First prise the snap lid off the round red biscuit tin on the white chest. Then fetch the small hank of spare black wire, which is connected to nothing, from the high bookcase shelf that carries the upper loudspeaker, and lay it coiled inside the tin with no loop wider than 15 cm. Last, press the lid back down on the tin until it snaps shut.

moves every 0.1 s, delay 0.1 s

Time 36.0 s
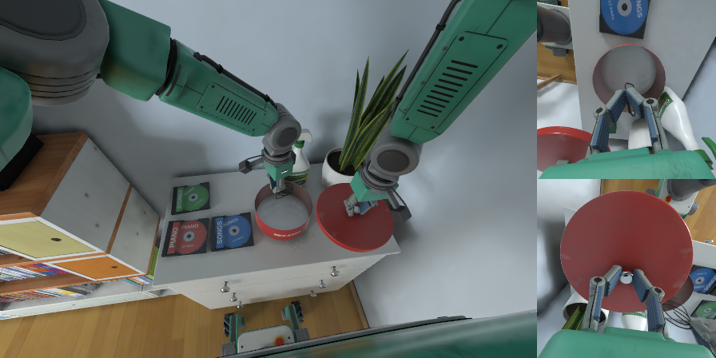C552 R557617317500600500401500484018e560479306 L505621337500600500450500587002e448515299 E491552

L500527498e499532507
L500537498e502538506
L499539499e502541505
Re504501502 L500539499e502542503
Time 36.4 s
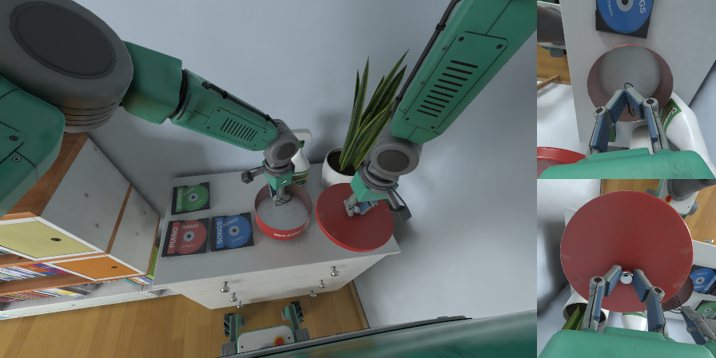C552 R557617317500600500401500484018e560479306 L506635336500600500450500587002e448528302 E491552

L500538499e503541500
L500534498e503537499
L500529498e501534498
L500524499e502529497
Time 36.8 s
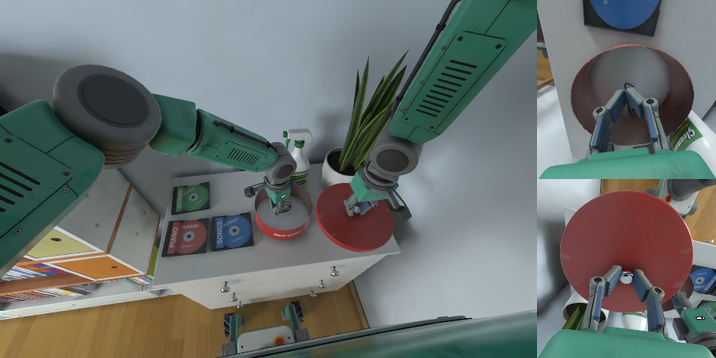C552 R557617317500600500401500484018e560479306 L506651336500600500450500587002e449543302 E491552

L499520499e504525497
L499519498
L499518498
L499516499
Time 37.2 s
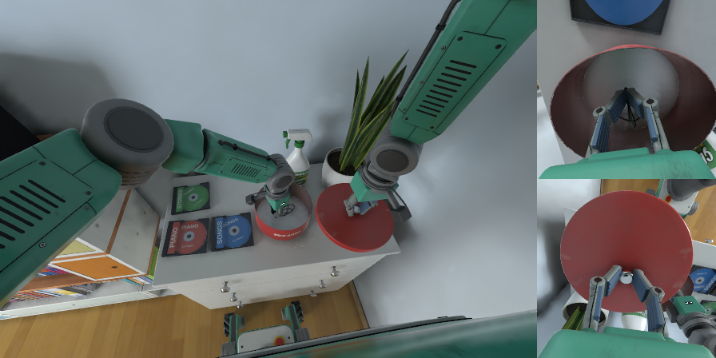C552 R557617317500600500401500484018e560479306 L506660336500600500450500587002e450552300 E491552

L499513499500500500529
L499508498
hold
hold
